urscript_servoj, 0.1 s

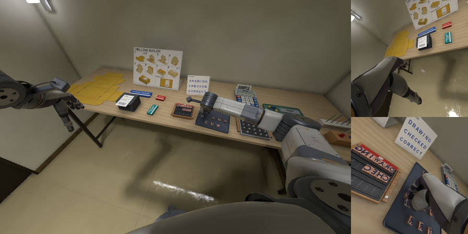R joints 57 53 -69 96 -146 76 -101, 609 -338 20, 0 0 -100, 84 -54 0, 7, tips 15 30 125, 16 60 126, 6 44 74, -10 40 66, -22 39 60. L joints 65 57 -42 121 61 -97 49, 518 260 257, 0 0 -100, -100 0 0, 96, tips 15 12 123, 21 -106 124, 4 -106 125, -13 -107 122, -28 -104 102. Torso joints 641. Base. Camera 127 -21 573, 66 -18 -73, -26 -96 0
servoj([0.9907, 0.9251, -1.2081, 1.6756, -2.5514, 1.3312, -1.7658]) # right
rq_move(236) # right
set_thumb([0.015, 0.030, 0.125]) # right
set_index([0.016, 0.060, 0.126]) # right
set_middle([0.006, 0.044, 0.074]) # right
set_ring([-0.010, 0.040, 0.066]) # right
set_little([-0.022, 0.039, 0.060]) # right
servoj([1.1362, 0.9960, -0.7291, 2.1185, 1.0617, -1.6996, 0.8518]) # left
rq_move(0) # left
set_thumb([0.015, 0.012, 0.123]) # left
set_index([0.021, -0.106, 0.124]) # left
set_middle([0.004, -0.106, 0.125]) # left
set_ring([-0.013, -0.107, 0.122]) # left
set_little([-0.028, -0.104, 0.102]) # left
set_torso([0.641])
set_base([0.000, 0.000, 0.0000])

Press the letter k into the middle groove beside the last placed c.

servoj([1.0204, 0.9301, -1.1965, 1.6953, -2.5260, 1.3674, -1.7809]) # right
rq_move(255) # right
set_thumb([0.016, 0.045, 0.120]) # right
set_index([0.018, 0.045, 0.120]) # right
set_middle([0.006, 0.044, 0.071]) # right
set_ring([-0.010, 0.040, 0.063]) # right
set_little([-0.021, 0.039, 0.057]) # right
servoj([1.1356, 0.9969, -0.7286, 2.1189, 1.0620, -1.6990, 0.8516]) # left
